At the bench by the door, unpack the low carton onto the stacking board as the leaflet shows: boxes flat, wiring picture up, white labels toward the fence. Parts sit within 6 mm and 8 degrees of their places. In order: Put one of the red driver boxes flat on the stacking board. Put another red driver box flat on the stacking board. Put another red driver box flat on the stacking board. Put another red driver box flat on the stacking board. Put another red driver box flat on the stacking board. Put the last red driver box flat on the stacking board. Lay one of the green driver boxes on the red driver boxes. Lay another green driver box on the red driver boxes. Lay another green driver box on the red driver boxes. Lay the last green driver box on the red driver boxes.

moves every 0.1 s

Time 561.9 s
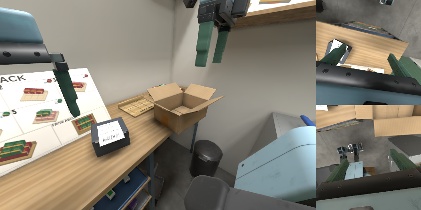C526 R525508319501600500566500575110e591484292 L449524278500600500434500425110e417499214

hold
R500498500 L500498500
R501492499e502497506 L501492500e498502505
R501485499e503491510 L501484499e497500508
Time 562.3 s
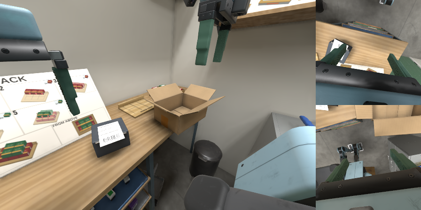C526 R525507319501600500566500575110e591486293 L449524278500600500434501425110e417502215

R501480500e503485508 L501479500e499494507
R500475500e500482506 L500475500e503488506
R500474500e499481504 L500474499500500501500e505484503
R500477500500500501500e500481502 L500477500e504481500
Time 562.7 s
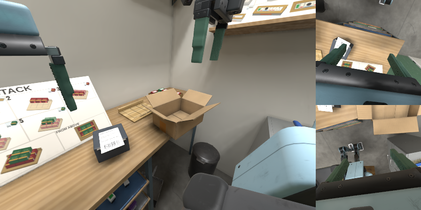C526 R523506321500600500566500575110e589487298 L447522280500600500434500425110e416506219

R500478500e501481501 L500478500e504479498
R500479500e500481502 L500479500e503479498
R500480500e500481502 L500480500e503479498
R500479500e500480501 L500479501e503479498
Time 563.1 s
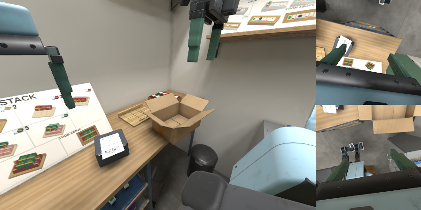C526 R522506323500600500566500575110e587488300 L445522281500600500434500425110e416506220

R500479500e500480501 L500479500e503478498
R500479500e499480502 L500479500e503479497
R500480500e499480502 L499480500e503480498
R499482501e500480502 L499482501e502481498
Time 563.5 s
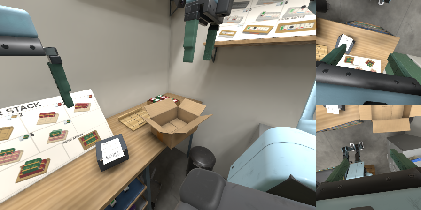C526 R520507324500600500566500575110e585489302 L443523283500600501434500425110e415506221

R499487501500500499500e501482503 L499488501500500499500e500483498
R499494501e500490504 Le499491499
R499499501e500498503 L499500501
hold
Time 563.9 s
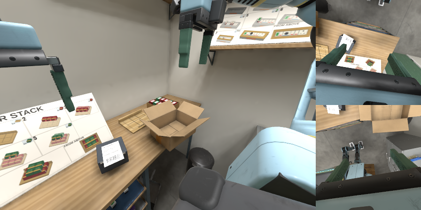C526 R518509326501600500566500575110e584489305 L442526285501600500434501425110e414507222

hold
hold
hold
R500500500
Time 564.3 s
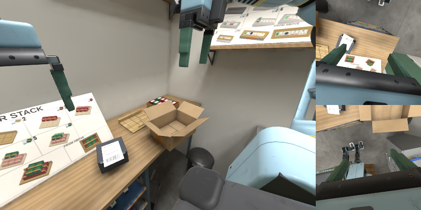C526 R518509326501600500566500575110e584489305 L442525285501600501434501425110e414507222

R502502501499500501500
R504504503498501503500
R507507506497501505500e512509502
R509510507497500506500e515512501
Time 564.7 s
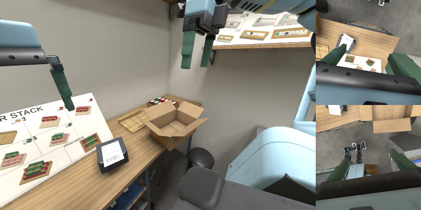C526 R520511327495600496566506575110e587492306 L442525284501600501434501425110e414507222

R510513508495500508500e518516504
R510516509494500510500e521521506
R509520509493500511500e523525507
R507523509492499512500e522530509
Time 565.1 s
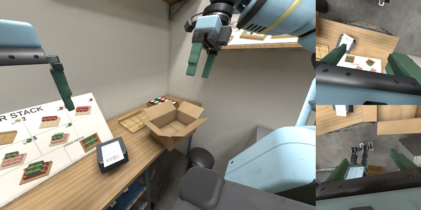C526 R524519331481597487564523573110e596500308 L442525284500600501434501425110e414507222

R504526508491497513500e521534511
R500529505491496514500e520538513
R494530502490495515500e517541515
R488531498489493516500e512543517
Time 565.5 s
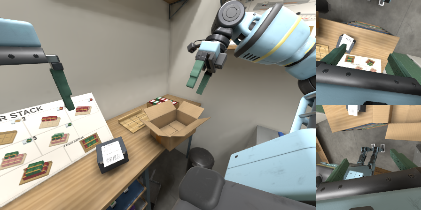C526 R524531333461588471552547572110e604516314 L442525284500600501434501425110e414507222

R482530494489491516500e506543519
R476528490490489516500e500543521
R470525484490488516500e494542523
R467521478490487515500e488540524
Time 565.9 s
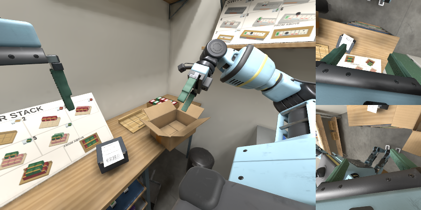C526 R513543327448570451526567569110e604535323 L442525284500600501434501425110e414507222

R465517473491486514500e482537525
R464514468492485513500e477532526
R465510464493484511500e473528524
R467507460494484510500e470521523 Le500500500
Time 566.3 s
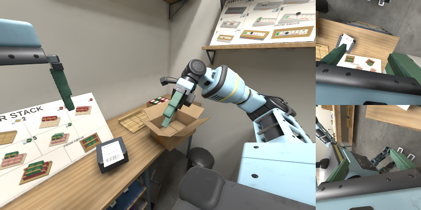C526 R498549313451554432497578563110e595550333 L442525284500600501434501425110e414507222

R471504458494484509500e468516521
R476502458496485508500e468512518
R480502459497486506500e468507516
R484501461498487505500e472501513
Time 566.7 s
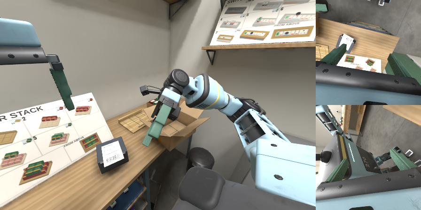C526 R488550295462545419476580555110e581555342 L442525284500600501434501425110e414507222

R488501464498488504500e474499511
R492502468498490503500e477498508
R494502473499492502500e481500507
R496501478500493502500e482496505
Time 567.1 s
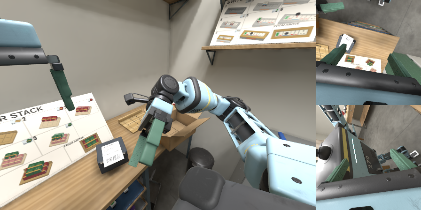C526 R484551282473542413465579549110e570555346 L442525284500600501434501425110e414507222

R498501484500495501500e488498504
R499500490500497501500e494498502
R500501495
hold
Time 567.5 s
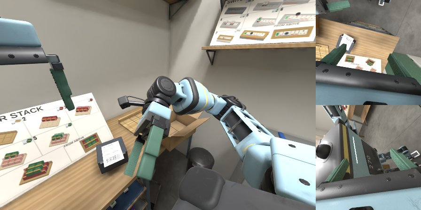C526 R484551278476542412462579548110e566554347 L442525284500600501434501425110e414507222

hold
hold
hold
B501498500
B502495499
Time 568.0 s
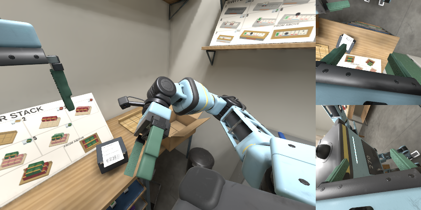C526 R484551278476542412462579548110e566554347 L442525285500600501434501425110e414507222

B504492498
B505489497
B507485496
B508482496
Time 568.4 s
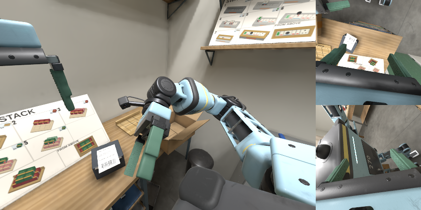C526 R484551278476542412462579548110e566554346 L442525285501600501434501425110e414507221

B510479495
B511477494
R500500501 B512474494
B513471494
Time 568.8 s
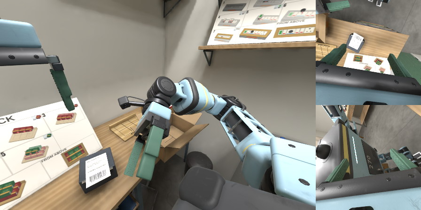C526 R484551278476542412462579548110e566554345 L442525285501600501434501425110e414507220

B514469493
B515468492
B516466491
B516464491
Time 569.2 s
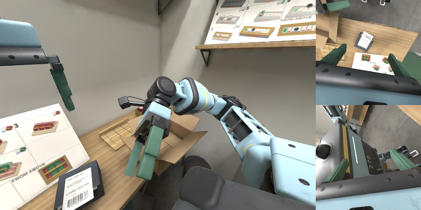C526 R484551278476542412462579548110e565554345 L442525285501600501434501425110e413507220

B517462491
L501500500 B518461491
B518461491
B518461491
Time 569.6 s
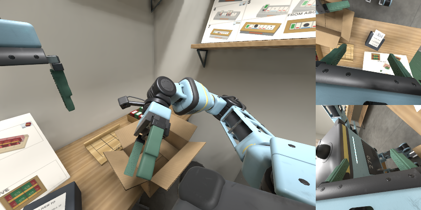C526 R484551278476541412462579548110e565554345 L442525284500600501434501425110e413507219

B518460491
B518460491
B517461491
B517462490
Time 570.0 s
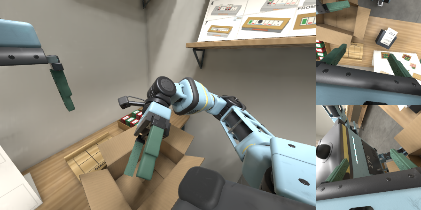C526 R484551278476541412462579548110e566554346 L442525284500600501434501425110e414507221

B517463491
B517464491
B516466492
B515468492
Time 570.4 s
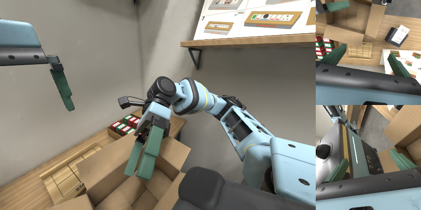C526 R484551278476541412462579548110e565554345 L442525284500600500434501425110e413507219

B513470493
B512472494
B512475494
B511478494
